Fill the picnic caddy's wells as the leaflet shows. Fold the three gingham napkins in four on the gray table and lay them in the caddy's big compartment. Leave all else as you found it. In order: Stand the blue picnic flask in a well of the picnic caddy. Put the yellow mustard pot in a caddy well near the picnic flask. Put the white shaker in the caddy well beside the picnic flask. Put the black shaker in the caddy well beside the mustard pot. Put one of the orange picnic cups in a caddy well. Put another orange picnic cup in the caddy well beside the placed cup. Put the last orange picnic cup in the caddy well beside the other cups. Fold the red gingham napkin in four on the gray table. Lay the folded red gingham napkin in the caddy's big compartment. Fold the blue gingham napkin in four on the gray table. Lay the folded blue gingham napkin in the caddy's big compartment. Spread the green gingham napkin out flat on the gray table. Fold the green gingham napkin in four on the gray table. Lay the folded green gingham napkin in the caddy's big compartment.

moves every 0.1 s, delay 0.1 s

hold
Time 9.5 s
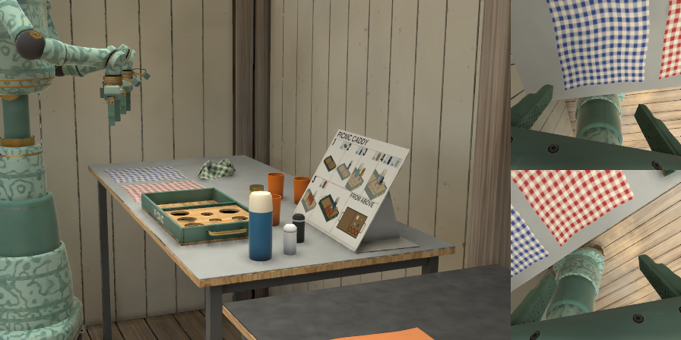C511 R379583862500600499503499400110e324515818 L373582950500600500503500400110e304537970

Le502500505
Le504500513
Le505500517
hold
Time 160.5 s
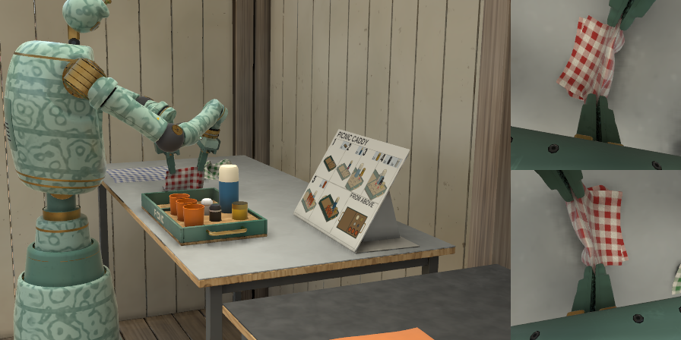C511 R451627875473596512467479592003e432587806 L428627866510595528541522412003e396575918

R507517482508502503500 L507517482507499503500
R506516483507502503500 L506516483507498503500
R505514486506502502500 L505513486505499501500
R504512489504501501500 L504511488503500501500
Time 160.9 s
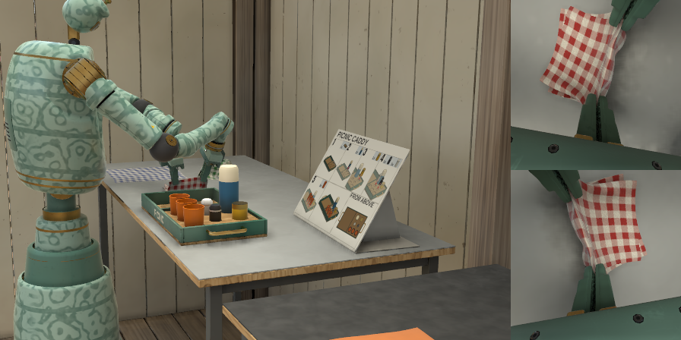C511 R455635867469592524471467590003e429593797 L432634858504592539542534416003e397576901

R503508492 L502508491502500500500
R502506494501500500500 L502506494
R501504495 L502504496
R501503496 L501503496
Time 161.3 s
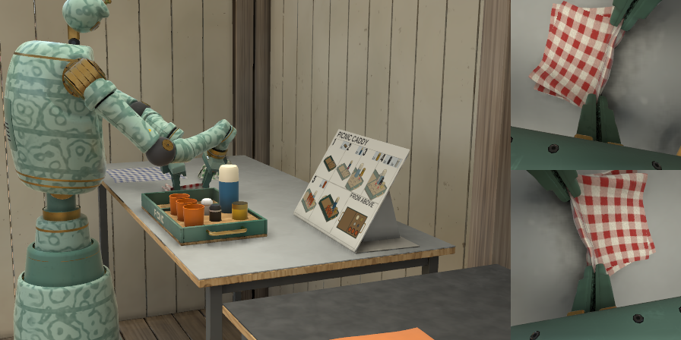C511 R456639864468591527472463589003e427595794 L433638854504590542542537417003e396577893

R501501497499500500500 L501501496499500500500
R501499496498500500526 L501499496498500500526
R501498496498499499500 L501498496498501499500
R501498495497499499513 L502498495497501498523
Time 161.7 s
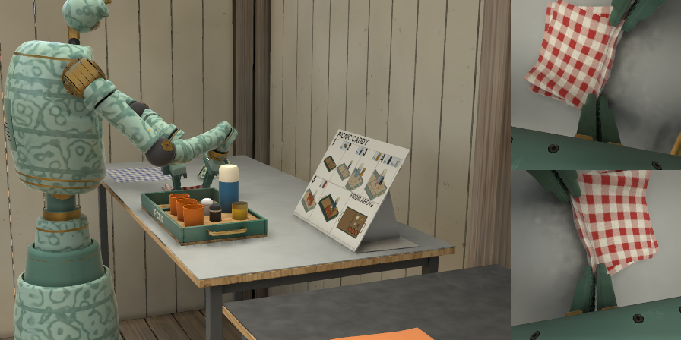C511 R457640862468591526472464589020e427595793 L434639853504591541542536417010e395578892

R502497493495499498500 L502497493495501498500
R504496491493499497500 L503496491492501497500
R504494491491498496500 L504494491491502496500e498505511
R503492492489497496500 L503493492490502496500
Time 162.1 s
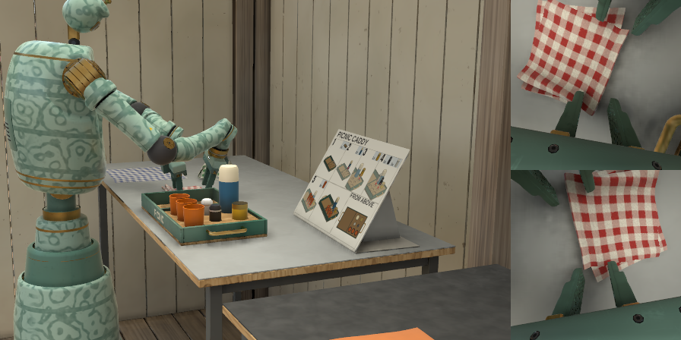C511 R458639859471594520470471591033e429594792 L435638850508594534542528414033e395578894

R501487495489497496500 L501488495490503496500
R500483498490498496503 L500483498490503496500
R499477500490498496500 L500477500490502496500
R499475500491498497500 L500475500491501497500
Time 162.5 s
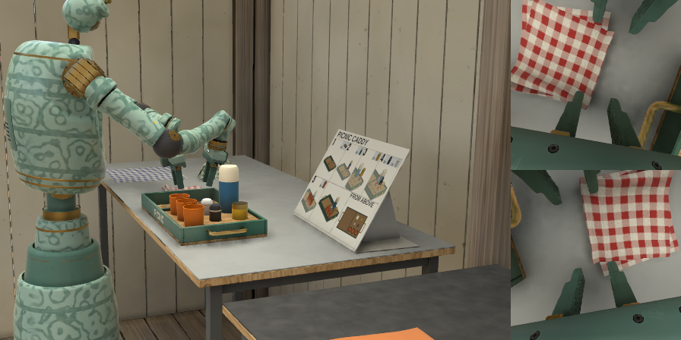C511 R459634857476597504465487593033e433588794 L436633847515597520540513409033e395579901

R499478500493498497500e511484507 L500478501493501498500
R500484500495499498500 L499484501495501498500
R500491500 L499491500
hold
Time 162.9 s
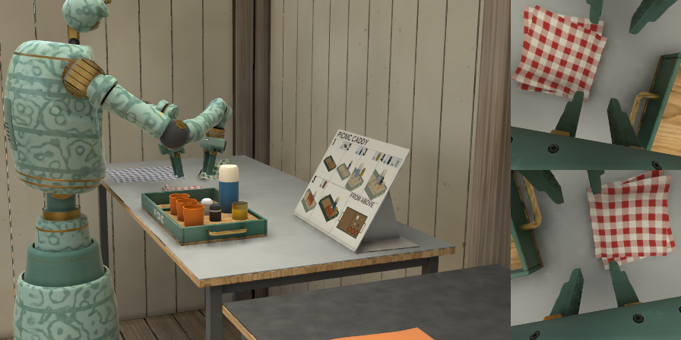C511 R459625857481598493462499593036e438581796 L436624848519598509538501408033e396578909

hold
L498500503500502500500
L495499509500504501500
L491497516499507501500
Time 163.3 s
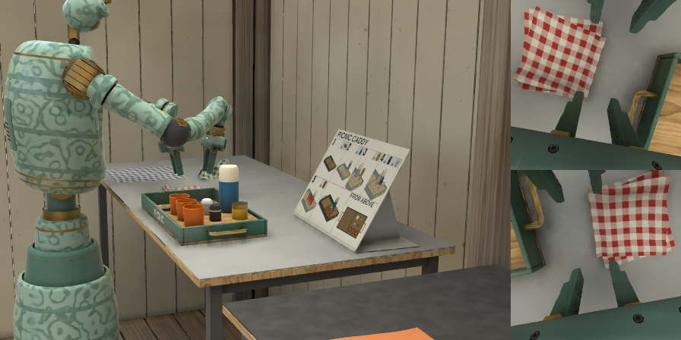C511 R459624857481598493462500593036e438581797 L436623848520598508537500407033e396578910

R499499500 L488496522499510501500
L486496528500512502500
L485496530500513502500
L484496531500514502500e486504534
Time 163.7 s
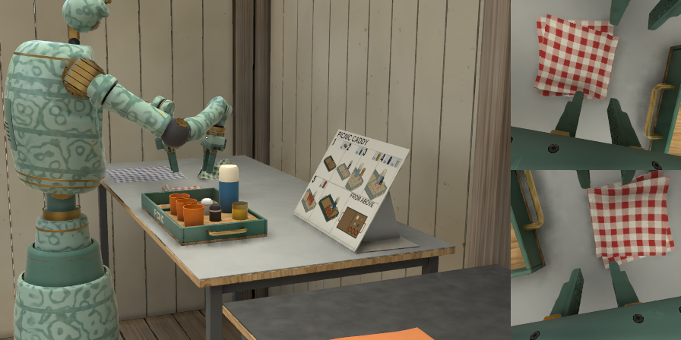C511 R459624857481598493462500593036e438581796 L431622857519598504524500403033e393578921

L484497531500515503500
L486497530500514503500
R498500500500500500503 L488497527500513502500
R495502500500501499500 L488497526500514502500
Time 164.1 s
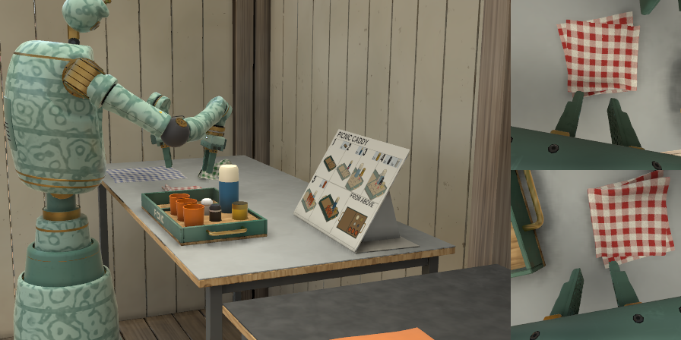C511 R459624857481598493462499593036e438581796 L425620870516599500503500400033e387579935

R492503501500501498500 L488498525501515502503
R489505501501502496500 L488498526501516502500e483502522
R486507501502503496506 L488498527501516503500e481502522
R485508500502503496500 L488498528501517503500e480500522
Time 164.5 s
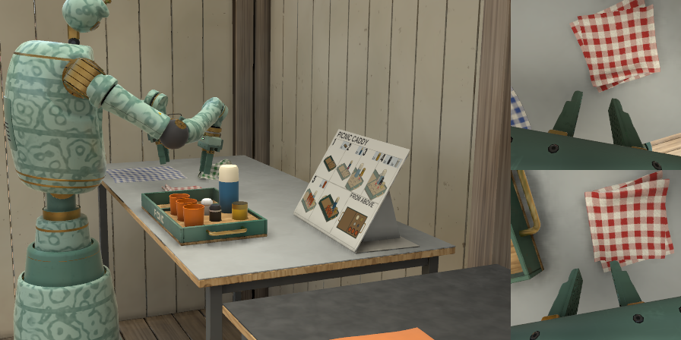C511 R456625857484598494464500593039e437583795 L420619881514599497481500402036e380580946

R484509501502503495504 L488497529501517502500e480498522
R484510501502503495500 L487498529501518502500
R485511501501502495500 L487498528501518503500
R487511500501502495500 L488498528501518503500
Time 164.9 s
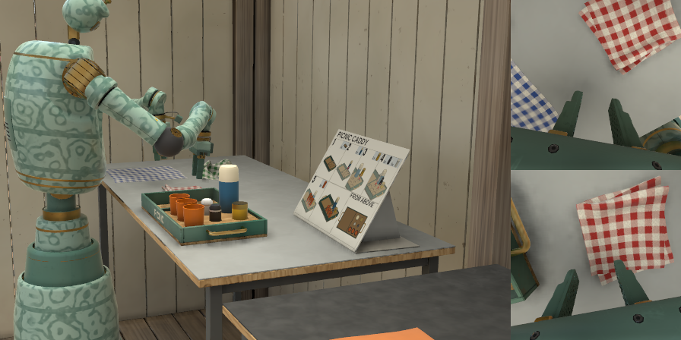C511 R449630857491600498469500595049e433589791 L413619895509600495453500411036e368579957

R490511499501502496500 L488498528502518502500
R493511499501501497500 L488498527502518502500
R496513499501500497500 L489498526502518502503e480498513
R497514500501500498500 L490498525502517501500
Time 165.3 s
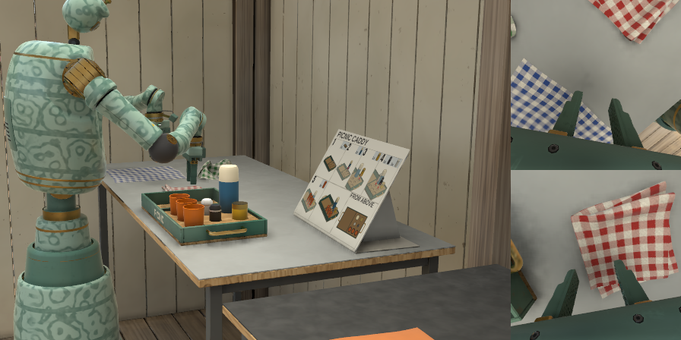C511 R445634857497600499470500596049e430593789 L409618905505600496434500425036e362577963

R498515500501500498500 L490499524502516501500
R499513499e490510500 L490499522502515502500
R500510499500500499500 L491498520501514502500
R500507500 L492498518501512501500
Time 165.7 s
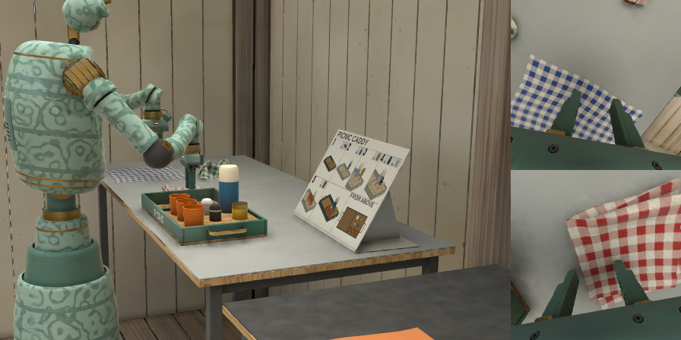C511 R444641857499600500470500596049e425597788 L405617916502600498418500443039e354576968

R499505500 L493499516502510500500
R499504500 L495499513502509500500
R500504500 L496499510501507501500
R500503500 L497499507500505501500
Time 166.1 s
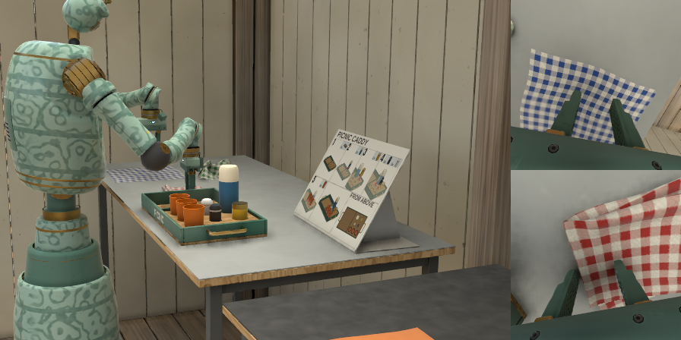C511 R444643857500600500470500596049e424598789 L402617923501600499410500457039e348574970

L498500505500503500500
hold
hold
hold
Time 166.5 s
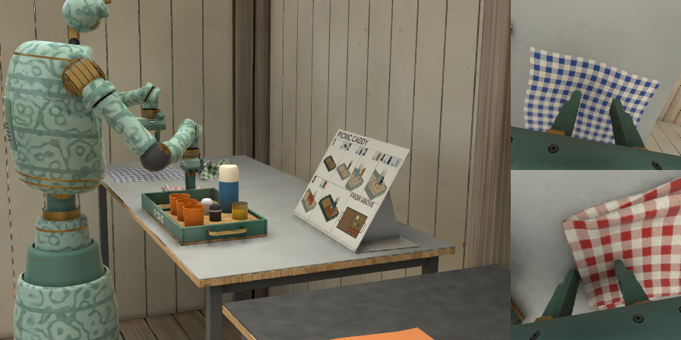C511 R444644857500600500470500596049e424598789 L401617925500600499408500462039e346574971

R499500501500500500495
R499500503500500500488
R499500504
R499500504500500500490
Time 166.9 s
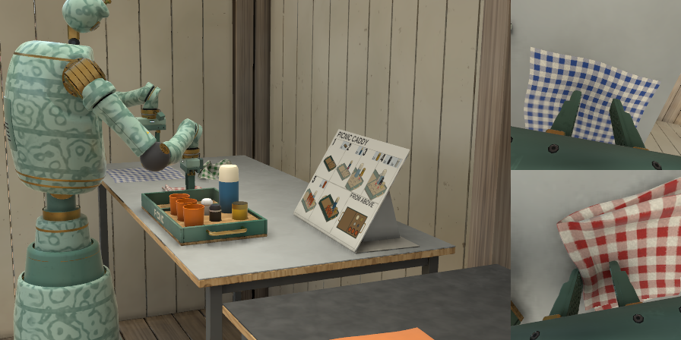C511 R444644858500600500470500596037e424598789 L401617925500600500408500462039e346574971

R499500504500500500490
R499500504500500500494
R498500504
R498500503500500500494
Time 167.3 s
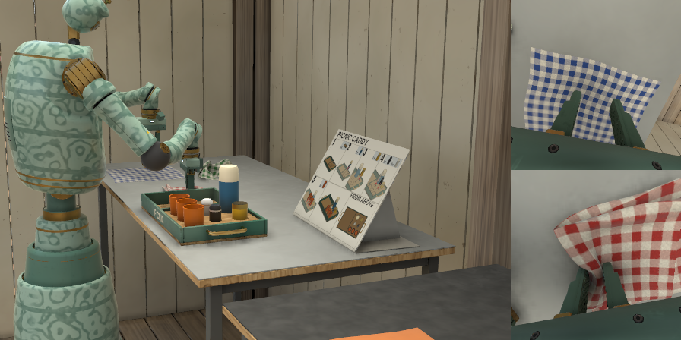C511 R444644860500600500470500595021e424598791 L401617925500600500408500462039e346574971

R499500503
R499500504500500500495
R498500504
R498500503500500499497
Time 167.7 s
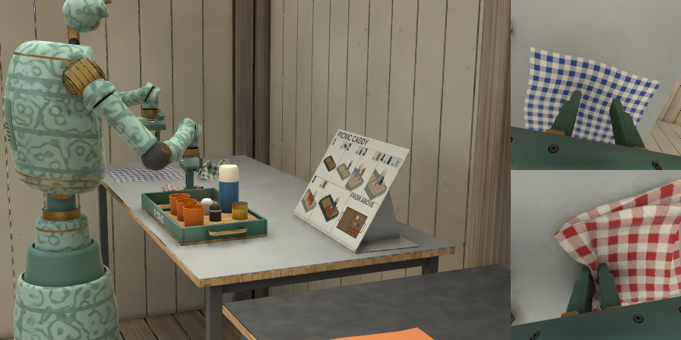C511 R443644861500600500470500596011e424598793 L401617925500600500408500462039e346574971

R499500502
R499500502500500500495
R499500502
R499500502
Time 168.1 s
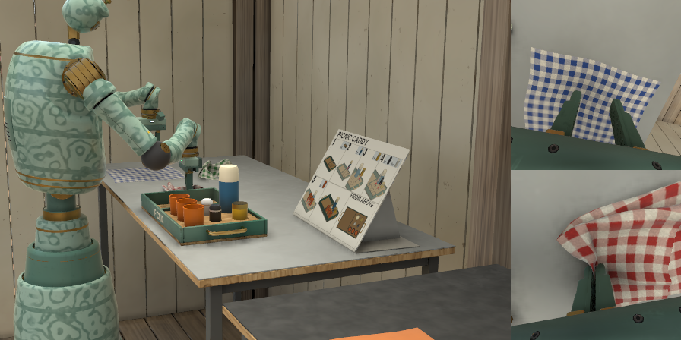C511 R443644862500600500470500596003e424598793 L401617925500600500408500462039e346574971

hold
hold
hold
R499494501
R498487503
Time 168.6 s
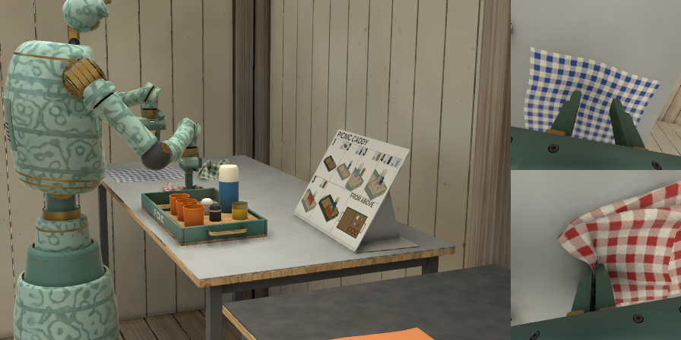C511 R443644863500600500470500596003e424598794 L401617925500600500408500462039e346574971

R498480504 L499499500
R498475505
R497474506
R496475507e510488508
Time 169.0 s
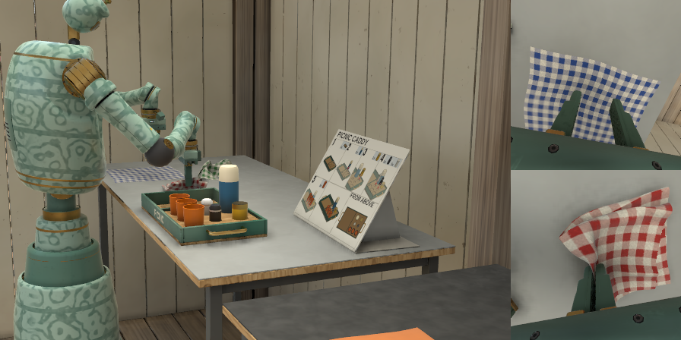C511 R442636864501600500471500596003e427595795 L401617925500600500408500462039e346573971

R495475508
R495474508
R496474506
R496474504
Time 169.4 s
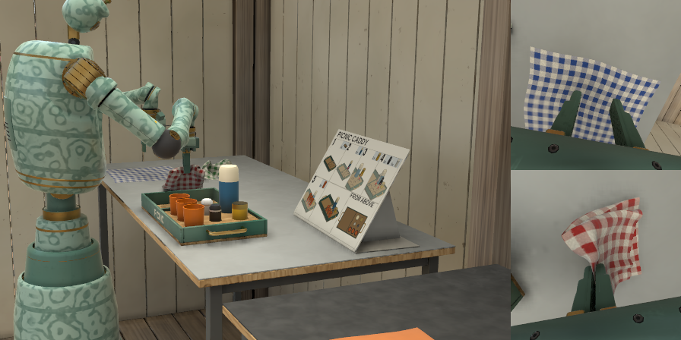C511 R440626868501600500470500596003e432589798 L401617925500600500408500462039e346573971

R496474500
R496473497500499501500
R496472495e518471495
R497472493500498500500
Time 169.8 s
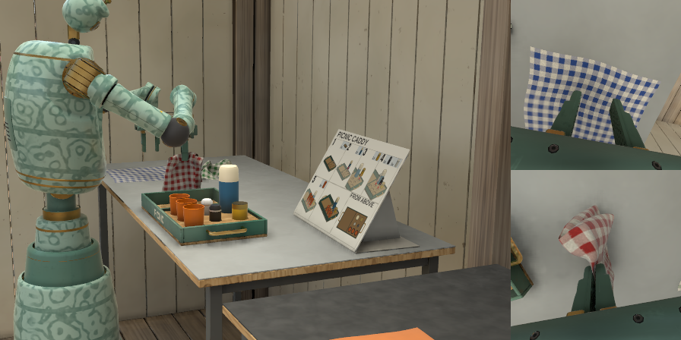C511 R438614868500600500470500595003e439580799 L401617925500600500408500462039e346573971

R496474491
R496477491
R497483494499499501500
R498488496
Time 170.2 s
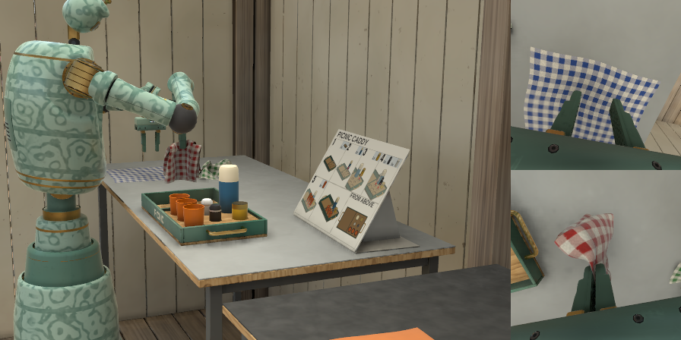C511 R437603865501600501468500595003e444569796 L401617925500600499408500462039e346573971

R499494498500499500500 L500500500
R499498499
hold
hold
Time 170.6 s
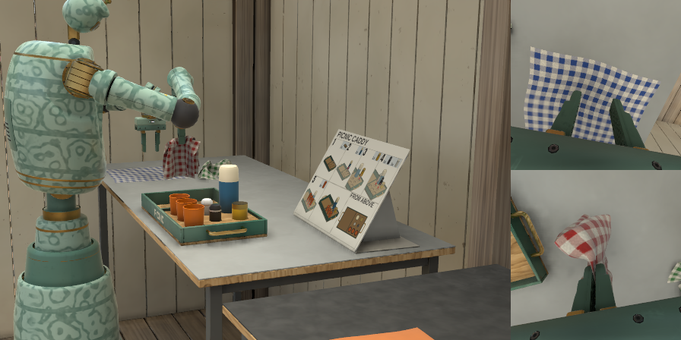C511 R437600864500600500467500594003e446566795 L401617925500600500408500462039e346574971

hold
hold
hold
hold
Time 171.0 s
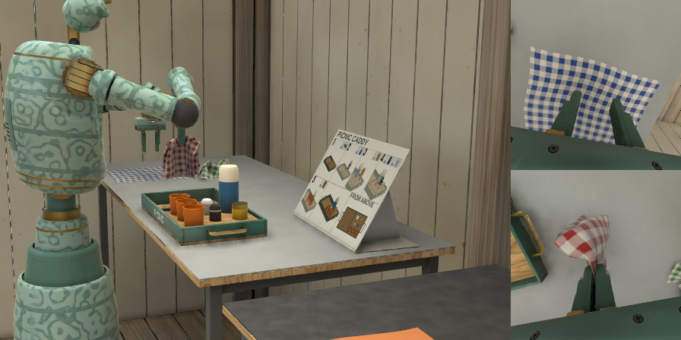C511 R437600864500600500467500594003e446566795 L401617925500600500408500462039e346574971

hold
hold
hold
hold
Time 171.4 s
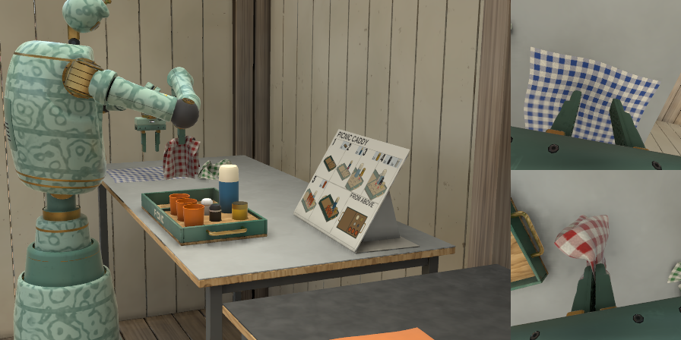C511 R437600864500600500467500594003e446566795 L401617925500600500408500462039e346574971

hold
hold
hold
hold
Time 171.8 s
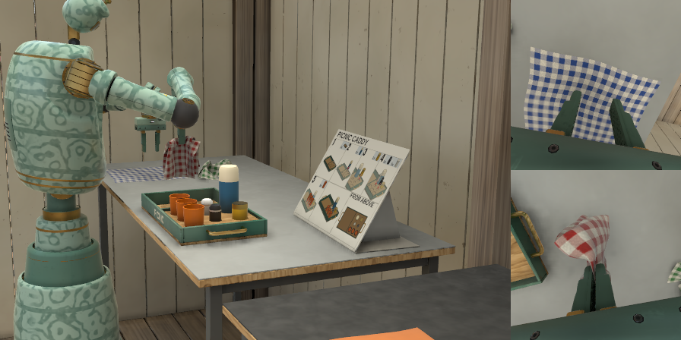C511 R437600864500600500467500594003e446566795 L401617925500600500408500462039e346574971

hold
hold
R501498497500502500500
R503496493500504500500
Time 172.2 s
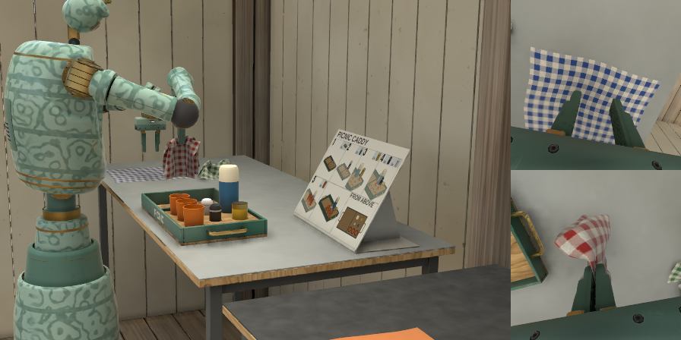C511 R437600864500600500467500594003e446566795 L401617925500600500408500462039e346574971

R506494487500507500500
R508492482500510500500
R509492479500512500500
R510492477500514500500
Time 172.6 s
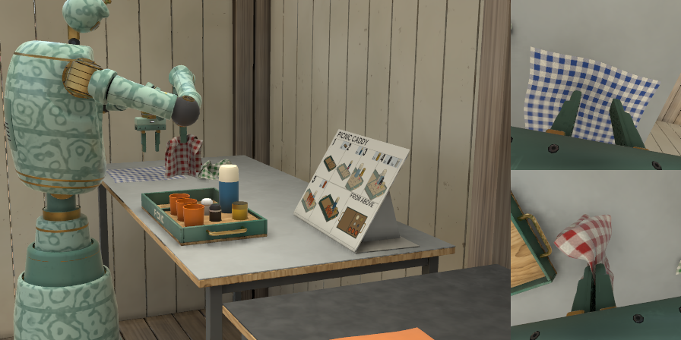C511 R439598859500600500477500597003e447563790 L401617925500600499408500462039e346574971

R511493476499514500500e500492476
R511495476499514500500e498495477
R511498477500515500500
R511499478500515500500
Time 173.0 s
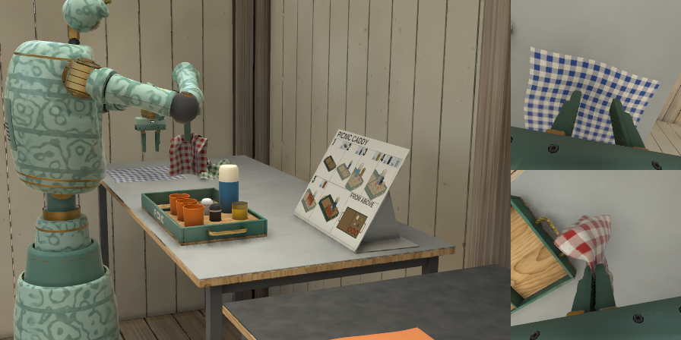C511 R444596849500600500497500600003e447560780 L401617925500600499408500462039e346573971

R512500477500515500500
R513500476500516500500
R513500475500517500500
R513499475499517500500
